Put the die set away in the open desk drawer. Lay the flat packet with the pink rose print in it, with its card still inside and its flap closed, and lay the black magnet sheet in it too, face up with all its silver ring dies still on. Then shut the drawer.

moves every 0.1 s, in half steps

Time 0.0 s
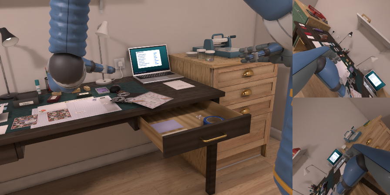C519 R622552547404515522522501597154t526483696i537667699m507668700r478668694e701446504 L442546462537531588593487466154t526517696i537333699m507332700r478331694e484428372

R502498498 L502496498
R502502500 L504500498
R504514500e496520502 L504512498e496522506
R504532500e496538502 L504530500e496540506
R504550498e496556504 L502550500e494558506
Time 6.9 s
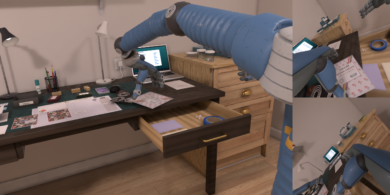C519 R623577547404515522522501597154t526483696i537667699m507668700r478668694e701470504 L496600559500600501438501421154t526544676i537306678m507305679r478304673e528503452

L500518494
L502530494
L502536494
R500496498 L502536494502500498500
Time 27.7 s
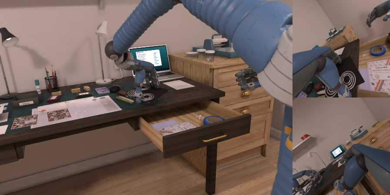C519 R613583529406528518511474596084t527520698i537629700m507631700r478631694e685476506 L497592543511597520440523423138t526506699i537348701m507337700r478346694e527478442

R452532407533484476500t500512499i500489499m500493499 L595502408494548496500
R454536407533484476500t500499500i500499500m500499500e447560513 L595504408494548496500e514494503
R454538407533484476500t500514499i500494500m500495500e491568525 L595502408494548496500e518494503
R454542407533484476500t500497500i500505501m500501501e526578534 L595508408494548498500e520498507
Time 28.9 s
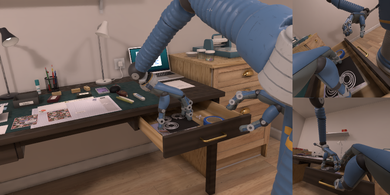C519 R592610483422558524466429562080t527522698i537628700m507628699r478629694e681519516 L528624514510600498408508461138t526506699i537348701m507337700r478346694e540485450

R469556420529482478500e524596503 L500566498
R472550430525486480500e554602505 L498548498
R483540447519488485500e554582503 L500530498
R487530459515488491500e500540496 L504518498
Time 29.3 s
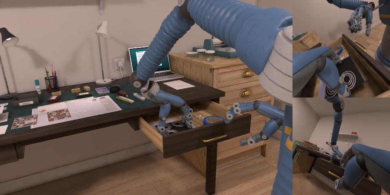C519 R588619472428563528453425548080t527522698i537628700m507628699r478629694e682536516 L527633514508600498408507460137t526506699i537348701m507337700r478346694e539493452

R492518474 L500508498
R495508486 L500502498500500500500
hold
hold
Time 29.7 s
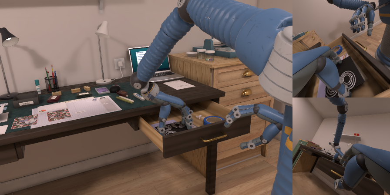C519 R587621469428563528451425544080t527522698i537628700m507628699r478629694e680539515 L527634514508600498408506460137t526506699i537348701m507337700r478346694e539494453

hold
hold
R500496498500500498500
R500496496 L500496500
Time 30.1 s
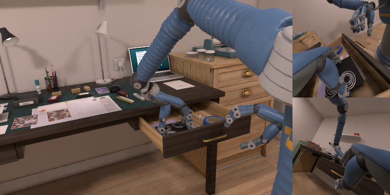C519 R587621470428564528451425545080t527522698i537628700m507628699r478629694e681538515 L527634514508600498408506460137t526506699i537348701m507337700r478346694e539494453

hold
hold
R502496498 L500498498
hold
hold
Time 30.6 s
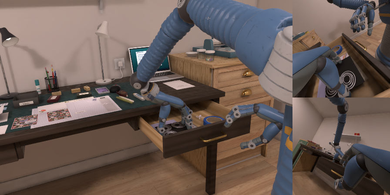C519 R587621469428564527451425545080t527522698i537628700m507628699r478629694e680538515 L527634514508600498408506460137t526506699i537348701m507337700r478346694e539494453

hold
R500500496502500500500 Lt501492502m500508501
R498504492 Lt500497500m500503500
R495508486504498498500 Lt500501500i500499500m500499500r500499500
